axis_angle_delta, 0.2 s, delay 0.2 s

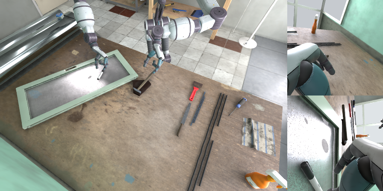R 415 -679 77, 61 -38 -69, 52 86 -1, 24, tips 21 27 153, 22 89 155, 9 54 93. L 693 -334 253, 36 -66 -66, -88 -47 0, 42, tips 21 -15 153, 22 -101 155, 9 -54 92. Camera 1395 -576 1018, -54 15 -83, 27 96 0

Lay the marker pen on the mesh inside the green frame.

right position: -2.0 2.6 7.7; rotation: 0.94 0.02 0.33 0.1; gripper: 4.6; thumb: 0.0 -1.7 0.0; index: -0.1 1.6 0.0; middle: 0.0 0.0 -0.1
left position: 0.0 0.0 0.0; gripper: 4.2; thumb: 0.0 0.0 0.0; index: -0.1 0.0 0.0; middle: 0.0 0.0 0.0
